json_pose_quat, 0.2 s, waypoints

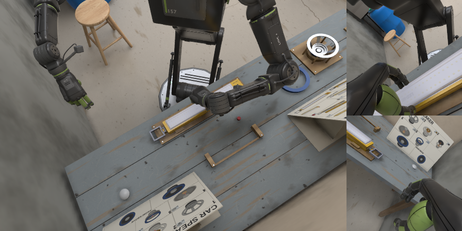R 461 -333 156, -1 0 -100, 71 70 0, 42, tips 15 18 124, 23 75 125, 6 75 125, -10 41 66, -21 39 60. L 330 129 59, 1 0 -100, 70 72 1, 42, tips 15 -13 125, 23 -70 125, 6 -70 125, -10 -43 56, -22 -42 51. Base. Camera 743 180 951, -34 -17 -93, -25 96 -8
{"right": {"position": [0.461, -0.333, 0.156], "rotation": [0.003, -0.385, -0.923, -0.001], "gripper": 0.042, "thumb": [0.015, 0.018, 0.124], "index": [0.023, 0.075, 0.125], "middle": [0.006, 0.075, 0.125], "ring": [-0.010, 0.041, 0.066], "little": [-0.021, 0.039, 0.060]}, "left": {"position": [0.330, 0.129, 0.059], "rotation": [0.003, 0.376, 0.927, 0.003], "gripper": 0.042, "thumb": [0.015, -0.013, 0.125], "index": [0.023, -0.070, 0.125], "middle": [0.006, -0.070, 0.125], "ring": [-0.010, -0.043, 0.056], "little": [-0.022, -0.042, 0.051]}, "base": [0.000, 0.000, 0.000]}

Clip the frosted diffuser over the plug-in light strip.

{"right": {"rotation": [-0.002, -0.385, -0.923, -0.006]}, "left": {"position": [0.330, 0.128, 0.058], "rotation": [0.002, 0.377, 0.926, 0.000], "gripper": 0.028, "thumb": [0.016, -0.031, 0.122], "index": [0.022, -0.062, 0.124], "middle": [0.006, -0.062, 0.123], "little": [-0.021, -0.040, 0.053]}, "base": [0.000, 0.000, -0.001]}
